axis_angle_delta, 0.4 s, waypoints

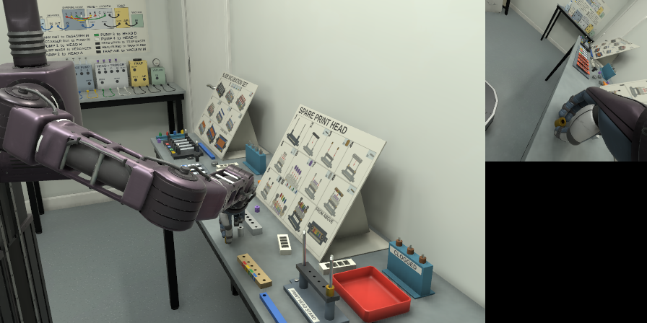R 427 50 18, 0 0 -100, -10 100 0, 17, tips 13 24 104, 20 54 105, 5 54 105, -8 34 56, -18 33 50. Base. Camera 413 -968 559, 5 94 -33, 100 -6 -3

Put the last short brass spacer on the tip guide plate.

position: 0.0 0.0 0.0; gripper: 0.3; thumb: 0.0 0.7 0.0; index: 0.0 -0.8 0.0; middle: 0.0 -0.8 0.0; ring: 0.0 0.0 -0.1; little: 0.0 0.0 0.0
base: 0.0 0.0 0.0
